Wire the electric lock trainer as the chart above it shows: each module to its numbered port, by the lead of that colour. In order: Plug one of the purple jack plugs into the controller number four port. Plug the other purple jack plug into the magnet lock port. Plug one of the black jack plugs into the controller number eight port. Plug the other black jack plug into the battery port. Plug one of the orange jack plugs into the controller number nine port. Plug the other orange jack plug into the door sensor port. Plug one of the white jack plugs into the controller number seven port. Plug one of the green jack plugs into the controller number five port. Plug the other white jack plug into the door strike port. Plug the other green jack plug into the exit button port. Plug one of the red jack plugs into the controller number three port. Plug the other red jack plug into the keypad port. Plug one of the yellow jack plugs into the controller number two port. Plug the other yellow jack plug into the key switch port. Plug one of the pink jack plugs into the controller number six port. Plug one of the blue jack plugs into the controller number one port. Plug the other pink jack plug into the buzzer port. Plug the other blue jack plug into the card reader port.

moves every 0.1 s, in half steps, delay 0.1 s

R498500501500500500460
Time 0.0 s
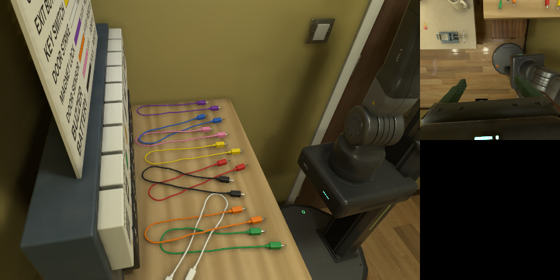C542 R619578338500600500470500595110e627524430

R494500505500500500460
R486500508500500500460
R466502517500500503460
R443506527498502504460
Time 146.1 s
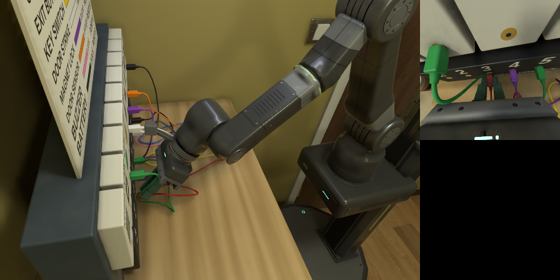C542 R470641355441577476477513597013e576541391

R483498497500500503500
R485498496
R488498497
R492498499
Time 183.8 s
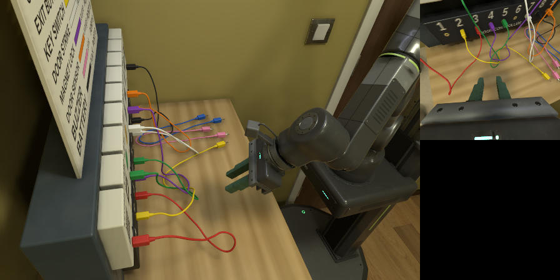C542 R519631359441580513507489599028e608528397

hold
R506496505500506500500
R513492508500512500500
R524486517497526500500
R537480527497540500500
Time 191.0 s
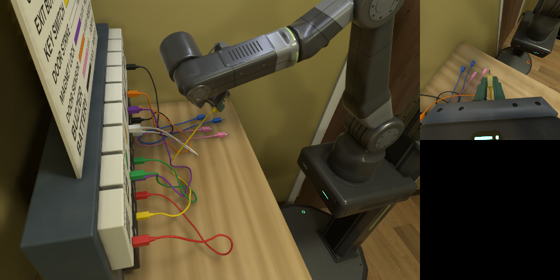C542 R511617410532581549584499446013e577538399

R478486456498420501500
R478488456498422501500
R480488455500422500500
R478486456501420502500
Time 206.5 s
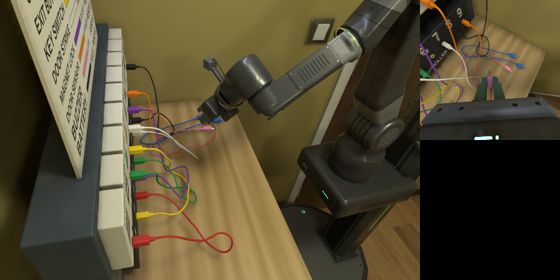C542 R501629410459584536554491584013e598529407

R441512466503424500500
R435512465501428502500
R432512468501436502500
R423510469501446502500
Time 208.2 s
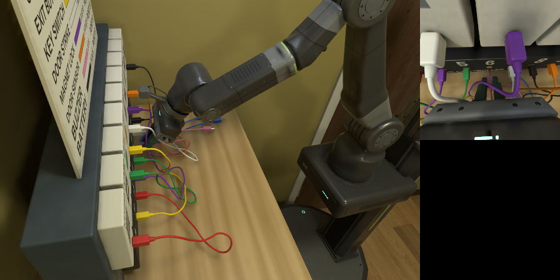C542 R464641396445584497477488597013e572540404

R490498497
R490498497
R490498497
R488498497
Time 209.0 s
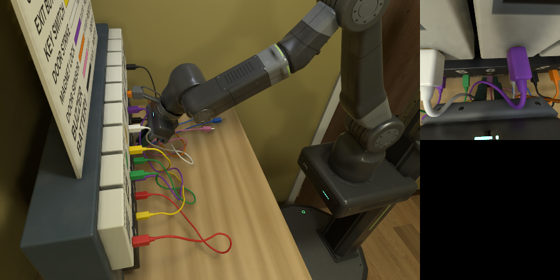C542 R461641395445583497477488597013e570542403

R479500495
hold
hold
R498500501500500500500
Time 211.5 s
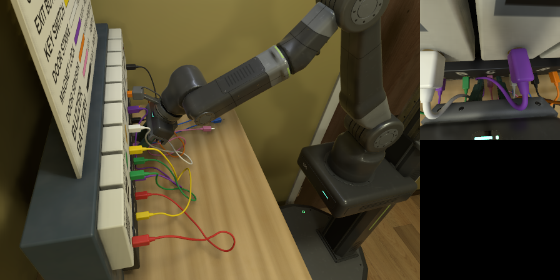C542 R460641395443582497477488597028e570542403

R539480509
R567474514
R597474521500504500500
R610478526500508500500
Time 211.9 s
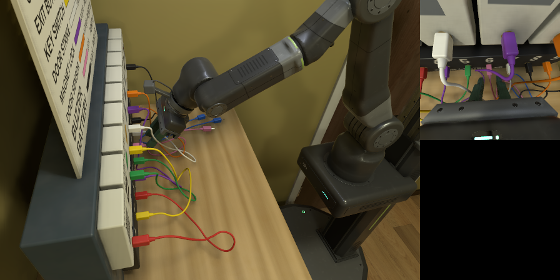C542 R473636398445583497478488597028e581535406

R603474530500524500500
R585466532499542498500
R567458535499558498500
R556450536498568501500
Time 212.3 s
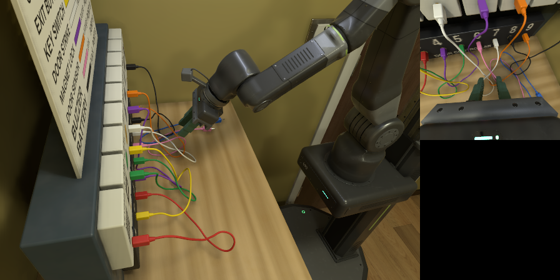C542 R492629405446583512505489599028e598528409

R545448534500576503500
R536446536500578503500
R530448535500580503500
R529452536500580503500
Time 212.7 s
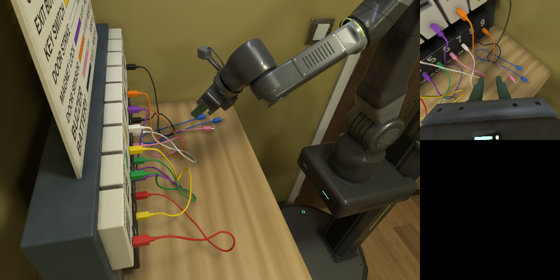C542 R500618412459582539558491581028e602527409

R526456536500580503500
R524460537501580502500
R522468538501580502500
R521474539502580503500
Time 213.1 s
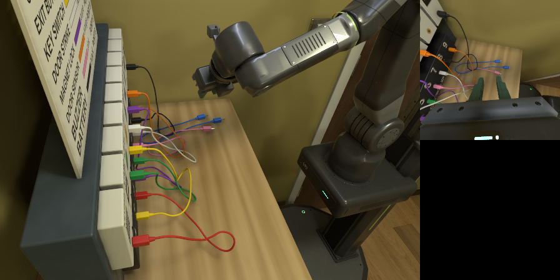C542 R505610420485582556594493535028e597529407

R520480542502582503500
R519484543504582502500
R516492545504580502500
R514502547504578502500
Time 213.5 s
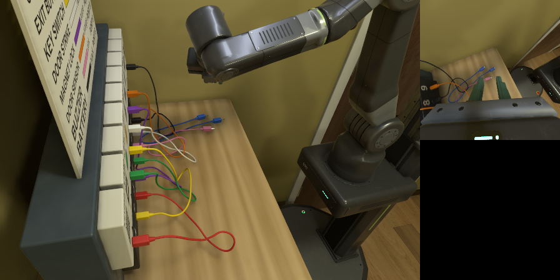C542 R509606428514581557598495482028e589532407

R513516552506578501500
R508530556506576501500
R499558560504562502500
R487584561503544500500
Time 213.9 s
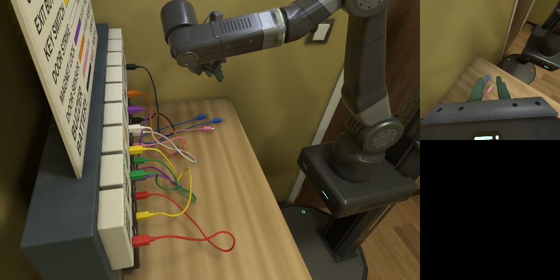C542 R510611439542580543573498432028e575538411

R474602553503528500500
R460602541503514500500
R448578517500506500500
R444548498
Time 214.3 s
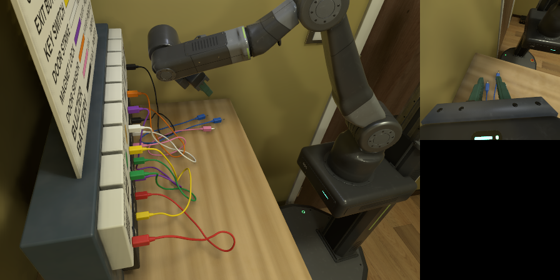C542 R503633450550579536559499419028e559548416

R463528492
R486516495
R499506498
hold
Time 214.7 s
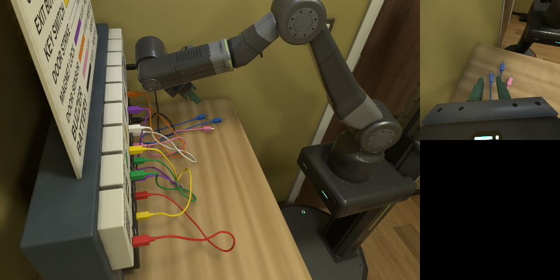C542 R496639449550579535559498419028e551556416

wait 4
R503498498
hold
hold
hold
R503506500501502502500
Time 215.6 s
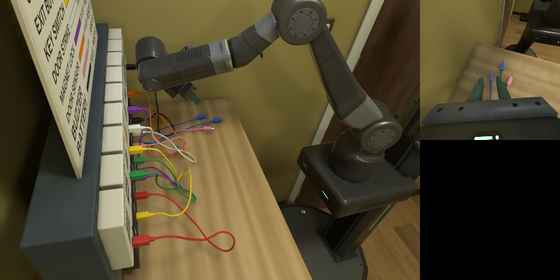C542 R496639449550579535559499419028e551556416

R504518499500506503500
R508538501498512501500
R511556505498516501500
R519564509500514503500
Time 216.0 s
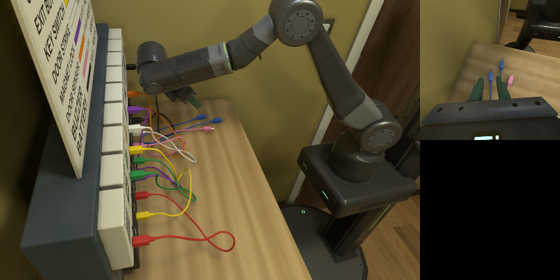C542 R497645449552580532554499416028e549557417

R525558511500508503500
R525542511500504500500
R520528508500502500500
R512516503
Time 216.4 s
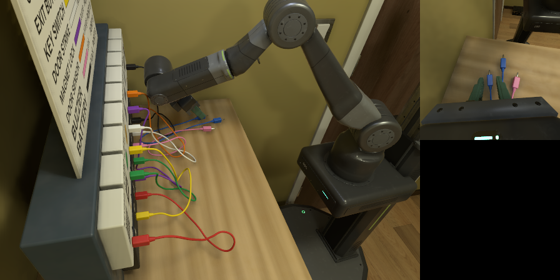C542 R501656451553580529549499413028e547560419

R508506501
hold
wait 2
R503498500500500500472
hold
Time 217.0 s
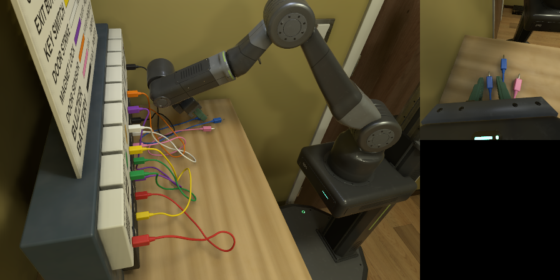C542 R502658452553580529549499413028e547560419

hold
hold
hold
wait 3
R502492499
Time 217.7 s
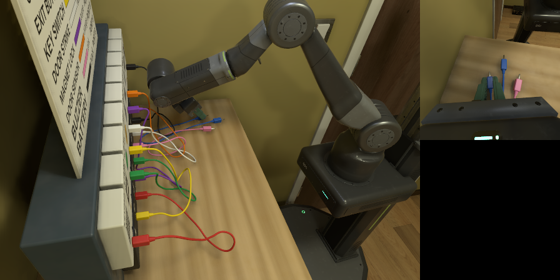C542 R503658452553580529549499413013e547560420

R502484499
R502466499
R499446498
R496414498
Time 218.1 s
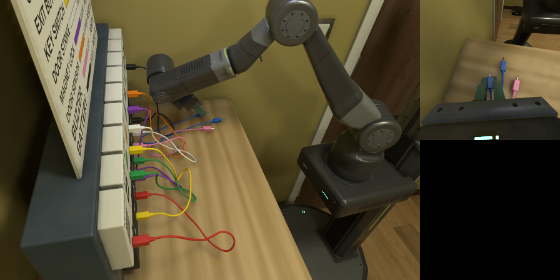C542 R502651452552580529549499413013e549557420

R496390495
R498378484500496500500
R501384467500490500500
R512414435500478500500
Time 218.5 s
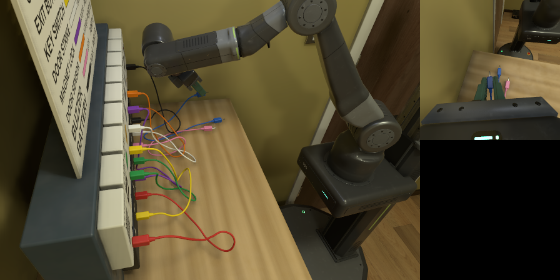C542 R501630450552580529551499414013e555552419

R524452406500468500500
R534484389502460499500
R537502387499454498500
R535508391497448500500
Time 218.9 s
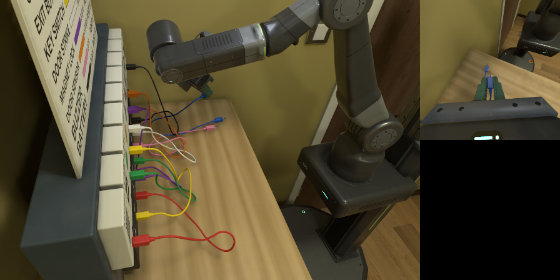C542 R506621429543580542571499430013e566544409

R534510394497442500500
R533510399498438501500
R533510402498436501500
R531508406497432500500
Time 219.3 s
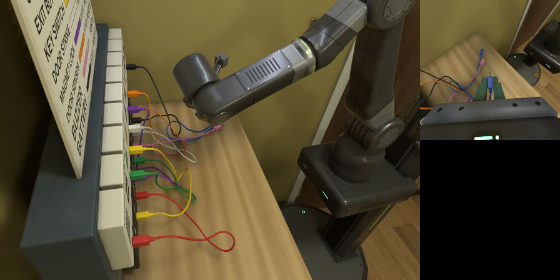C542 R513623407521580556594499467013e579538398

R529508407499430498500
R529508410498430501500
R528508413498428501500
R528508419497426500500
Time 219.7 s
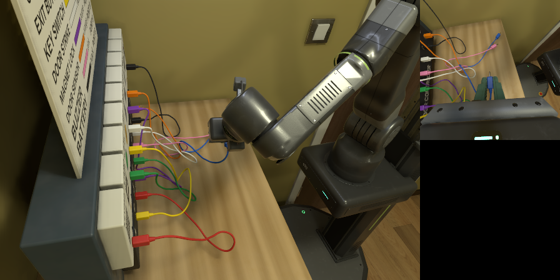C542 R519625387490580559598499519013e592533392

R526508420497426500500
R525506422497424500500
R525506425497424500500
R525506428498424501500
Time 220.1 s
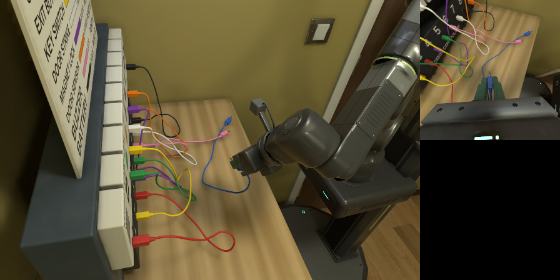C542 R524627369460581544572498569013e604530393

R521506430498424501500
R516506429497422500500
R507508431497422500500
R486510429497424500500
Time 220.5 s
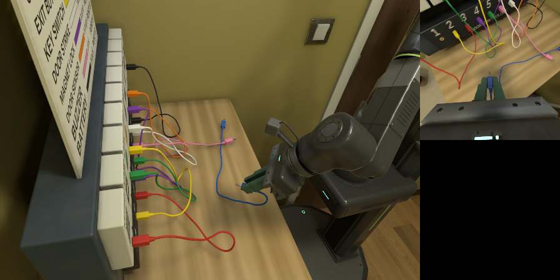C542 R528629353443581514523499597013e612527397

R460510428497430500500
R424510436497450500500
R395510450497474500500
R377512463498490501500
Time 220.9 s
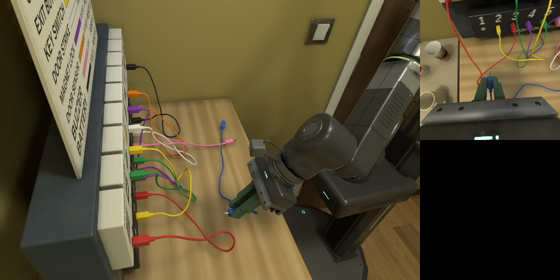C542 R518631338443581488479500598013e608528395

R374510472
R378514477
R386518479
R412526484
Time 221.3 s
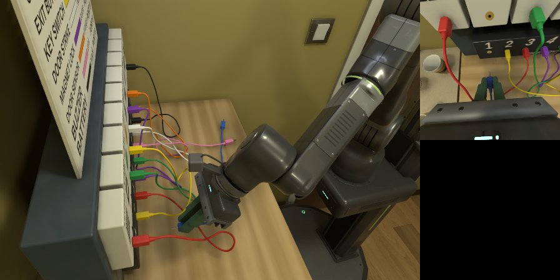C542 R489635331443581486476500597013e587539382

R443528492
R470522499
R486514501
hold
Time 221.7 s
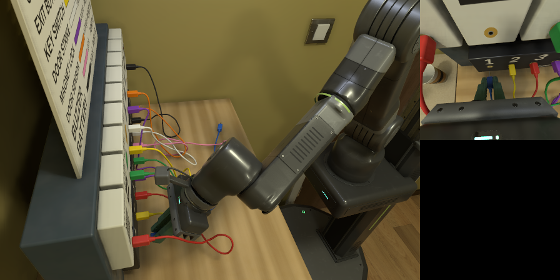C542 R481640329443581486477500597013e581544378

hold
R501498504
hold
hold
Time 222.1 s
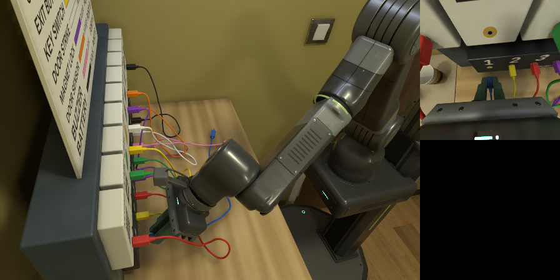C542 R481640329443581486477500597013e580544378

hold
R500498503
R499498506
hold
hold
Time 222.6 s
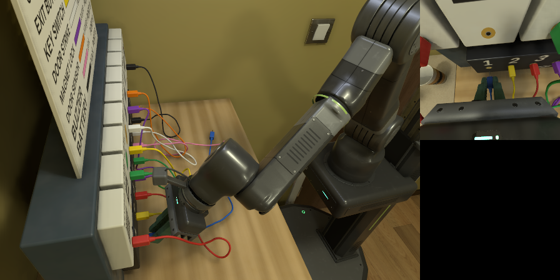C542 R480640329443581486477500597013e580544378

hold
R500500500
R496500498
R492500499
R490498500
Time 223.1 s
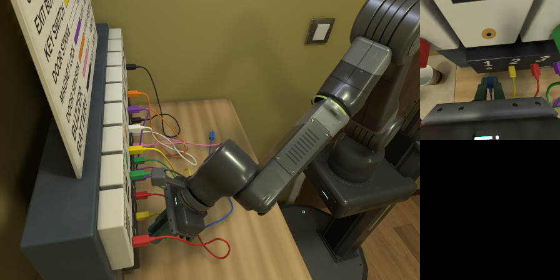C542 R479641329443581486477500597013e580545377

R490498500
R492498499
R492498499
R489500498
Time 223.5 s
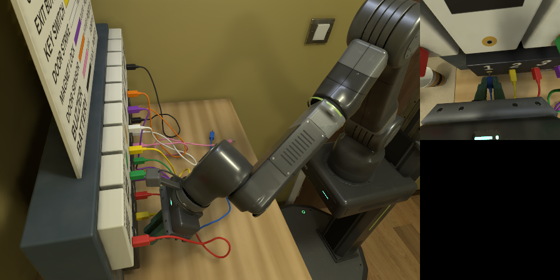C542 R477641328443581486477500597013e578546377

R487500499
R487500499
R487500499
R483500497
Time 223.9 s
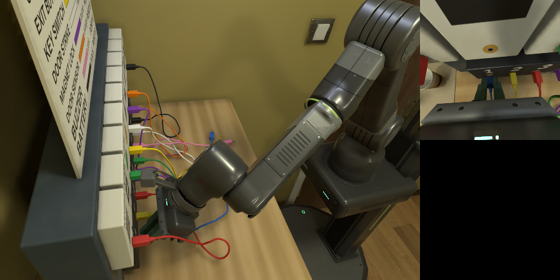C542 R476641328443581487477500597013e577547376

R483500497
hold
R493500500
R496500501
R498500501
